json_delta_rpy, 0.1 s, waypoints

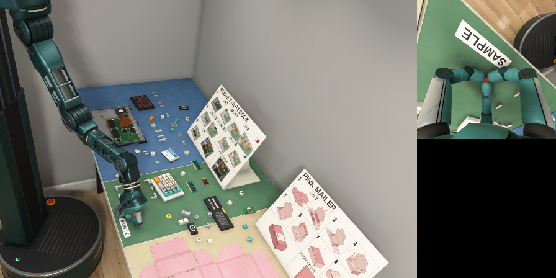R 513 -290 -3, 0 0 -100, -61 79 0, 8, tips 0 -12 135, 10 6 135, -11 6 135. Base. Camera 730 -1209 1139, 1 79 -61, 99 9 14

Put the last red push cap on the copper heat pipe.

{"arm": {"position": {"x": 0.0, "y": -0.1, "z": 8.9}, "rotation": {"roll": 0.0, "pitch": 0.0, "yaw": 0.1}, "grip": 0.00, "thumb": {"thumb_x": 0.0, "thumb_y": 3.9, "thumb_z": -2.7}, "index": {"index_x": -5.0, "index_y": -3.4, "index_z": -3.7}, "middle": {"middle_x": 5.2, "middle_y": -3.5, "middle_z": -3.7}}}
